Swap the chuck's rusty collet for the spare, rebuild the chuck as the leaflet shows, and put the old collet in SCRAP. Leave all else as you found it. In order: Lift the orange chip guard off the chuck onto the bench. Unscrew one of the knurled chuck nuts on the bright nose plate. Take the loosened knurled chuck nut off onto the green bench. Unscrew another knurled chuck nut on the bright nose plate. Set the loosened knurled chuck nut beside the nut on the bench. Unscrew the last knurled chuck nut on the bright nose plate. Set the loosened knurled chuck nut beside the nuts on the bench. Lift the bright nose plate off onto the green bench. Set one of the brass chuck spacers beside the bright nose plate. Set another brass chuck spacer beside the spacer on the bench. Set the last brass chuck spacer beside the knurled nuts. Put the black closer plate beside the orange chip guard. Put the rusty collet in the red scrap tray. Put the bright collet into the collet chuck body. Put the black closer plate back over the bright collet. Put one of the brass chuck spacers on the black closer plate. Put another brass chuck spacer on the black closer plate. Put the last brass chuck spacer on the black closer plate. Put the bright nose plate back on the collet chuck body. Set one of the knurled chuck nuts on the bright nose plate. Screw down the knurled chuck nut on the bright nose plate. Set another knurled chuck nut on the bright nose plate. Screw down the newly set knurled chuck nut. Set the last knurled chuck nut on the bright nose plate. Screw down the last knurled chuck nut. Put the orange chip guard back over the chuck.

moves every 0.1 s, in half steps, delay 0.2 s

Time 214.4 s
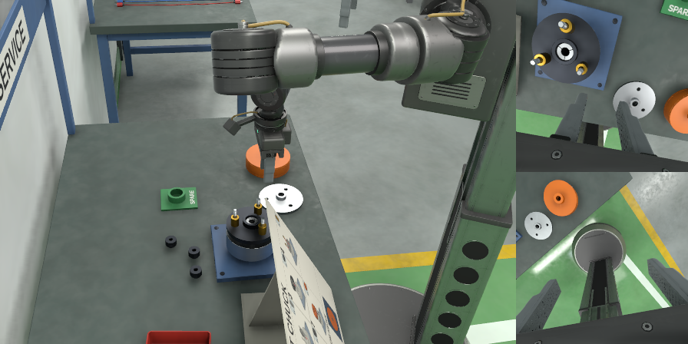C537 R557640587500600500530500595110e549567647 L509698505500600500486500599038e495603452

L533572574500500500500
L533572574
L530574570
L526576562e507564572
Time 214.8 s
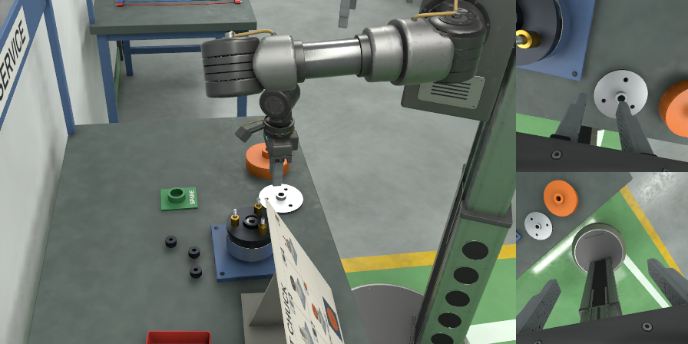C537 R557640586500600500530500595110e549567647 L516714522501600500486500599038e491616472

L516568539
L507554517
L502530501
L501512498
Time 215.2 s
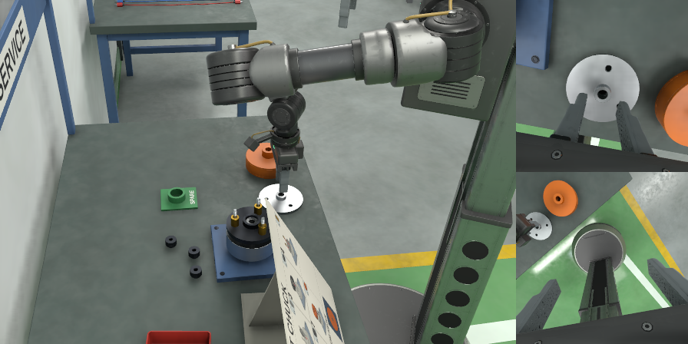C537 R557640587500600500530500595110e549567647 L520727532501600499486501599038e492629487

hold
L500500500
hold
L500508500
